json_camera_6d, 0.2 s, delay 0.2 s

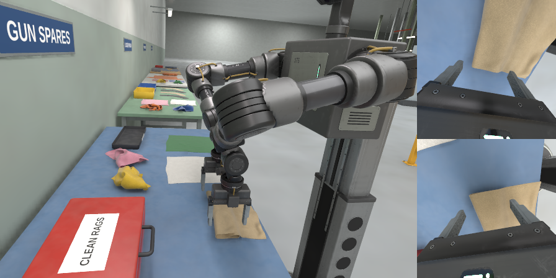R 33 190 1008, -7 95 31, 99 3 14, 100. L 60 258 809, -7 95 32, 99 3 15, 100. Base. Camera 1351, 7 -95 -32
{"right": {"position": [0.033, 0.190, 1.008], "rotation": [-0.127, -0.319, 0.939, 0.989, 0.027, 0.143], "gripper": 0.100}, "left": {"position": [0.060, 0.258, 0.809], "rotation": [-0.133, -0.324, 0.937, 0.988, 0.027, 0.149], "gripper": 0.100}, "base": [0.000, 0.000, 0.000]}

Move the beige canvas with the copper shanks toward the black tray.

{"right": {"position": [0.032, 0.190, 1.010], "rotation": [-0.132, -0.321, 0.938, 0.989, 0.027, 0.148], "gripper": 0.100}, "left": {"position": [0.059, 0.259, 0.811], "rotation": [-0.132, -0.327, 0.936, 0.988, 0.029, 0.149], "gripper": 0.100}, "base": [0.000, 0.000, 0.000]}
